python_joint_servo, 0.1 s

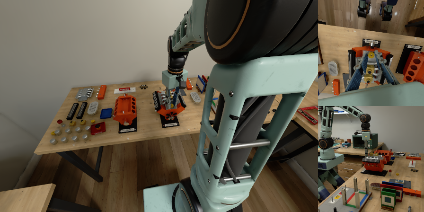R joints -9 9 -11 111 2 61 154, 436 -11 958, -1 1 -100, -38 92 1, 27. Torso joints 254. Base. Camera 1 123 1392, 70 -11 -71, -15 -99 0
arm.servo_j([-0.150, 0.153, -0.197, 1.931, 0.039, 1.073, 2.686])
arm.gripper.move(0.027)
torso.move(0.254)
base.move(0.000, 0.000, 0.000)

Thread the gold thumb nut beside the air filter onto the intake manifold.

arm.servo_j([-0.151, 0.150, -0.195, 1.931, 0.037, 1.076, 2.679])
arm.gripper.move(0.034)
